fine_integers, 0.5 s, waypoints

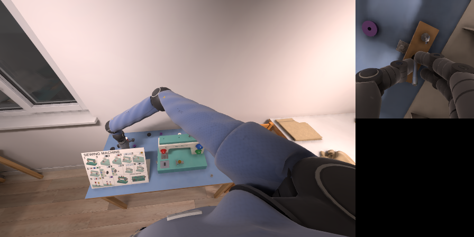R 765 191 799, 0 -1 -100, -99 -11 0, 2, tips 0 -10 176, 15 9 176, -15 21 178. Base. Head -20 45. Camera 136 -29 1745, 66 -24 -71, -34 -94 0
76542,19105,79893,23391,-20912,74,212,0,-980,17646,1517,893,17638,-1517,2071,17782,0,0,0,-3494,7844

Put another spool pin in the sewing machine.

76530,19069,81294,23391,-20913,74,0,0,-632,17489,1517,178,17326,-1517,2080,17777,3,3,-2,-3488,7843
